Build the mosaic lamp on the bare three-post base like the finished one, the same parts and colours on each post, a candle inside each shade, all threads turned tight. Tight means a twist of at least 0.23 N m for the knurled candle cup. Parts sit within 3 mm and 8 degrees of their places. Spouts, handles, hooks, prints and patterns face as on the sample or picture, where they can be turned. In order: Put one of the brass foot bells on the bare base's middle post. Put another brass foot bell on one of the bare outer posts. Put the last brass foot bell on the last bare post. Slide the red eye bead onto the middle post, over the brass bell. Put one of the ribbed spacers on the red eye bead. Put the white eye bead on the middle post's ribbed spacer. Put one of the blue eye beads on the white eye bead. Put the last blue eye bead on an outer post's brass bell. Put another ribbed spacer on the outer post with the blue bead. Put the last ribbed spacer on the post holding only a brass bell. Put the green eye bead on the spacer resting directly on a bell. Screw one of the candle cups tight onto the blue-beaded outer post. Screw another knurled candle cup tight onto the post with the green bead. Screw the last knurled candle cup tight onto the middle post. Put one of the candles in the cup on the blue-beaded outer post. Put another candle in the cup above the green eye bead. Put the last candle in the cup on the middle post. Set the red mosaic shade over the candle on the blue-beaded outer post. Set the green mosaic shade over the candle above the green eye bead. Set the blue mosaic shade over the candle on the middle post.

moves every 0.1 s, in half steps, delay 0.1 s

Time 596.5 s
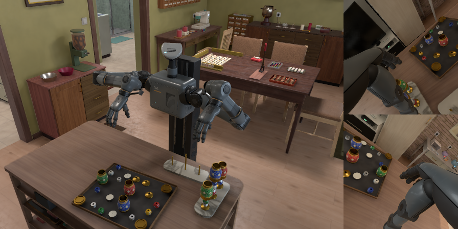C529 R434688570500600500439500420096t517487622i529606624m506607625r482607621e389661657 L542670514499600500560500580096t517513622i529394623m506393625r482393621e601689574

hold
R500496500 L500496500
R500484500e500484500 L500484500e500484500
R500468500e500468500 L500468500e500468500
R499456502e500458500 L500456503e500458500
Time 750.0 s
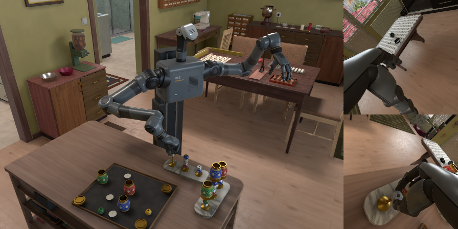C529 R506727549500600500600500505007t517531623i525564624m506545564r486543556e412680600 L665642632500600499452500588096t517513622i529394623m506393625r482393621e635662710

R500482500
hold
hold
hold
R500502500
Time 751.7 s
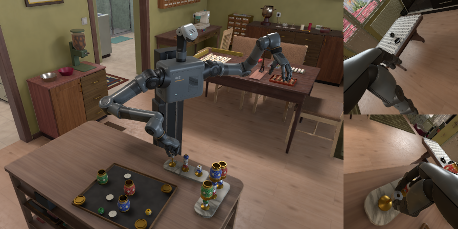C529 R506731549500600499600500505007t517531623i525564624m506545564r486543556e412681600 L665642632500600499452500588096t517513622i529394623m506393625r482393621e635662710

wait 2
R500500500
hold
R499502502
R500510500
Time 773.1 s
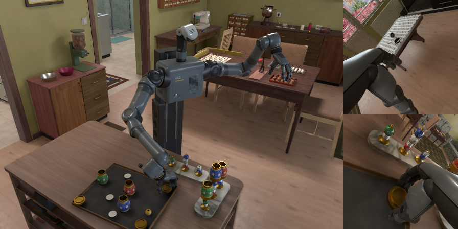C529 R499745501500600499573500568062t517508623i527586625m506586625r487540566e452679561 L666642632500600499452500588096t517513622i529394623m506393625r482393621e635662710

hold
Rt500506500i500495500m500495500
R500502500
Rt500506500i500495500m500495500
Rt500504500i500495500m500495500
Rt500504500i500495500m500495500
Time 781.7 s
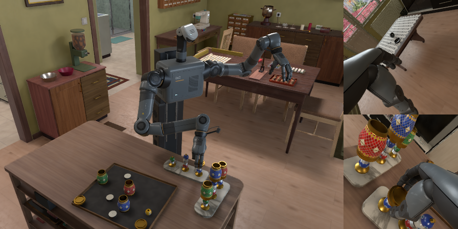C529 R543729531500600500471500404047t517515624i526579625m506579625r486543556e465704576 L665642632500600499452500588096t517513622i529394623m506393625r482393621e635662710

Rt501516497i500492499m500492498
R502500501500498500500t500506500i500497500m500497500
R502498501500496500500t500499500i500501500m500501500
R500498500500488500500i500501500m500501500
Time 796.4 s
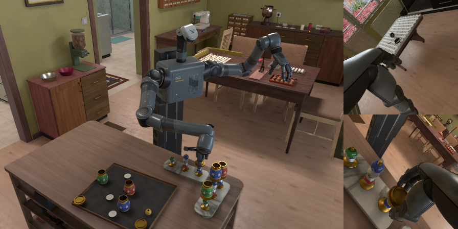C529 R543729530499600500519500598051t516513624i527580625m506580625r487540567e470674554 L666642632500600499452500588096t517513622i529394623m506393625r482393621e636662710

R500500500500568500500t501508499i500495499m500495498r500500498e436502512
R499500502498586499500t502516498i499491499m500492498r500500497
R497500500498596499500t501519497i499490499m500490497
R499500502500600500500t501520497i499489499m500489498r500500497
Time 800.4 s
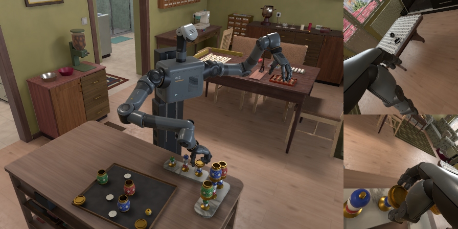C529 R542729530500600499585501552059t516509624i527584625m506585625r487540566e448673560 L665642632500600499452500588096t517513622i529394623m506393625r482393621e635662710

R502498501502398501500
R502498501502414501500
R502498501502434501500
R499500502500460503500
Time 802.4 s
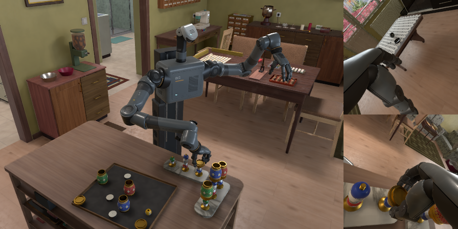C529 R543729531499600499590501543047t516515624i526579624m506579625r487541563e444673561 L665642632500600499452500588096t517513622i529394623m506393625r482393621e636662710

R500500500500596500500r500500497e445510535
R499500502498594499500
R502500501498596499500r500501497e482546535
R502500501500596500500
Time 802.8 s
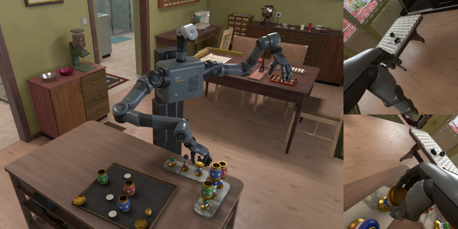C529 R543729531499600500598501480047t516515624i526578625m506578625r487541560e437675567 L666642632499600499452500588096t517513622i529394623m506393625r482393621e636662710

R502500501500600500500
R502500501499600502500t503520496r500501498
R502500501499602502500
R502500501499602502500e580558503
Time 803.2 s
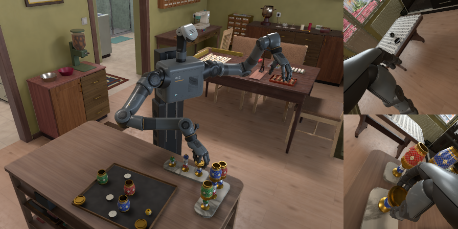C529 R543729531500600500559500419047t516515624i526578625m506578625r487542558e441689572 L665642632500600499452500588096t517513622i529394623m506393625r482393621e635662710

R502500501499600502500e589542495
R502500501499590502500
R502500501500570503500
R502498501500546503500
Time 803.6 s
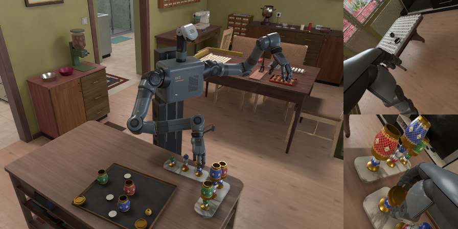C529 R543729531501600499484499401047t516515623i526578625m506578625r486542556e461701574 L666642632500600499452500588096t517513622i529394623m506393625r482393621e635662710

hold
hold
Rt504519497
R502498501502498504500t502509499i500495499m500495499
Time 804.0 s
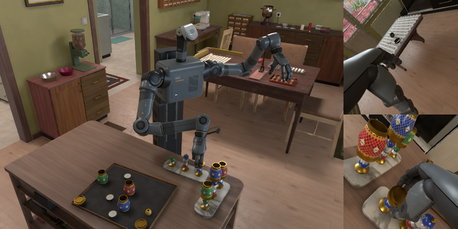C529 R543729531500600499471499404047t516515623i526578625m506578625r486542556e464702574 L665642632500600499452500588096t517513622i529394623m506393625r482393621e635662710

R502498501502494504500t499500500i500501500m500501500
R502498501502488501500t499499500e488490493
R502498501502476501500t499498500i500501500m500502500
R500500500502452501500t500498500i500502500m500502500
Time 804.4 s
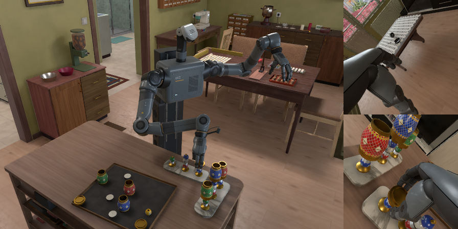C529 R543729531499600500475500403050t516514624i527580625m506580625r486542556e463701573 L666642632500600499452500588096t517513622i529394623m506393625r482393621e635662710

R499500502501428498500t500497500i500503500m500503500
R496500502501412498500t500496500i500504500m500504500r500499504
R497500500501402498500t501497500m500502500r500499505e414444495
R497500500501398498500i500501500r500499505
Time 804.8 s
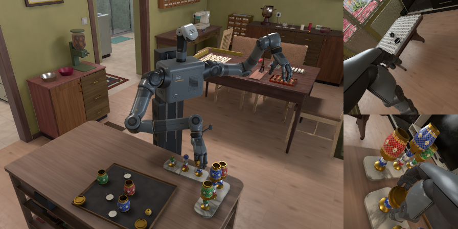C529 R543729531498600500524501403056t516511624i527583625m506583625r487542557e450695572 L666642632499600499452500588096t517513622i529394623m506393625r482393621e635662710

R497500500501400498500r500499506
R500500500503400497500r500499505
R498500499504400498500
R498498496503402500500r500500502
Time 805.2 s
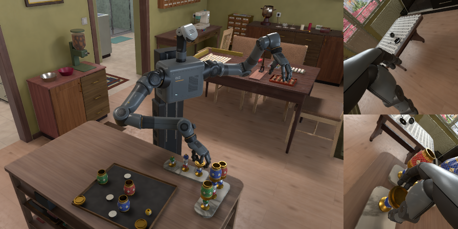C529 R543729531498600500585502447059t517509624i527584625m506584625r487540565e437681569 L665642632500600499452500588096t517513622i529394623m506393625r482393621e635662710

R498498496501406498500
R500498497503406497500
R500498500504402498500
R500498500503398500500
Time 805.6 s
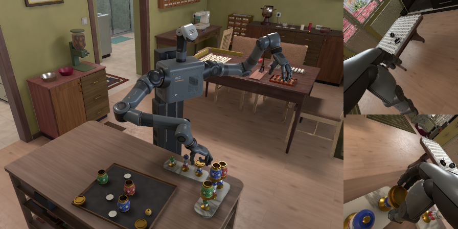C529 R543729530498600500597502525059t517509624i527584625m506584625r487540566e444672561 L665642632500600499452500588096t517513622i529394623m506393625r482393621e635662710

R503498500503396500500
R503498500503398500500
R502498501503400500500
R499500502502412501500
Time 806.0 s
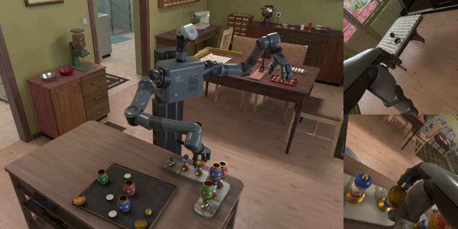C529 R543729530500600500560500580059t517509624i527584625m506584625r487540566e458673556 L665642632500600499452500588096t517513622i529394623m506393625r482393621e635662710

R500498500502432501500
R500498500500460503500
hold
hold
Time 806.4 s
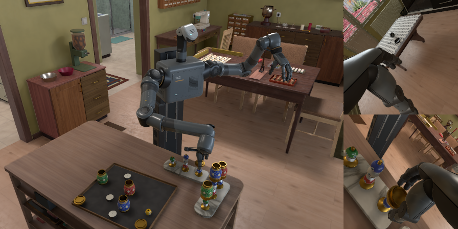C529 R543729530499600501513500599059t517509624i527584625m506584625r487540566e472672554 L666642632500600499452500588096t517513622i529394623m506393625r482393621e635662710

R497500500500500500500
hold
R500500500t500502500i500498500m500498500
R500502500498504499500t500505500i500495500m500495500
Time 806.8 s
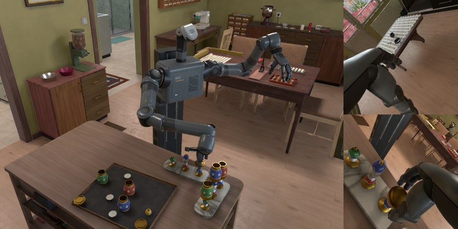C529 R543729530499600500512500599059t517509624i527584625m506584625r487540566e473672554 L665642632500600499452500588096t517513622i529394623m506393625r482393621e635662710

R499502502500508497500t500505500m500495500
R497500500500518497500t500505500i500495500m500495500
R499500502498528499500t500499500i500495500m500494500
R499500502500546500500t500501500i500499500m500498499
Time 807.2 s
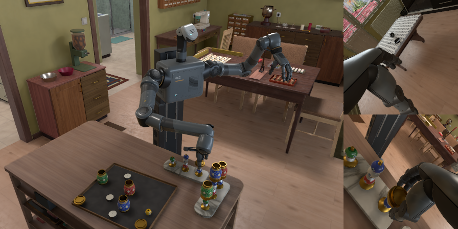C529 R543729530500600500519500598050t517513624i527580625m506580625r487540566e470673554 L666642632500600499452500588096t517513622i529394623m506393625r482393621e635662710

R498500499500566500500t501509499i500497499m500496498r500500499e438500509
R498500499500582500500t502518498i500494499m500494498r500500497
R498500499501590498500t502521497i499491499m500491498
R499500502501594498500t502519497r500500497
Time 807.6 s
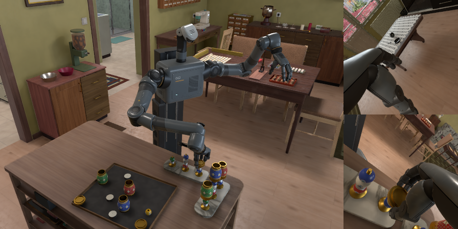C529 R543729531499600499561501579048t516514623i526578624m506578624r487540565e457673556 L666642632499600499452500588096t517513622i529394623m506393625r482393621e636662710

R499500502500594500500t502520497i499489499m500489498r500500497
R499500502500592500500t502519497r500500497
R499500502498592499500r500500497
R499500502498590499500
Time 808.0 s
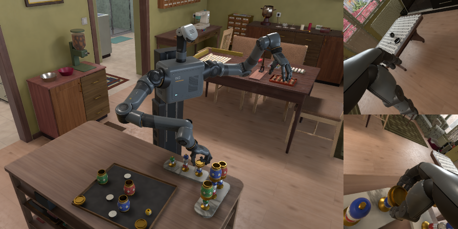C529 R543729531499600500599501512047t516515623i526578625m506578625r487540561e439672564 L666642632499600499452500588096t517513622i529394623m506393625r482393621e636662710

R500500503501590498500r500501497
R500500503501590498500
R500500503500592500500
R502500501499594502500r500501499
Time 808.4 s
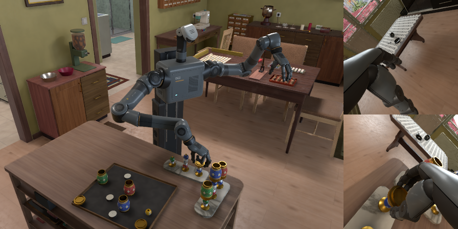C529 R543729531500600500585500447047t516515623i526578625m506578625r487541558e436680569 L665642632500600499452500588096t517513622i529394623m506393625r482393621e636662710

R502500501499596502500
R502500501498586499500
R502500501497568500500
R500500503499544502500
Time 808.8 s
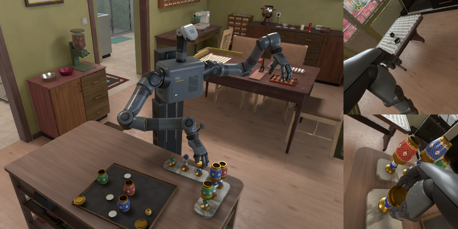C529 R543729531501600500540500409047t516515623i526578625m506578625r487542557e444690571 L665642632500600499452500588096t517513622i529394623m506393625r482393621e636662710

R500500503502520501500
hold
R500500503499500502500
hold
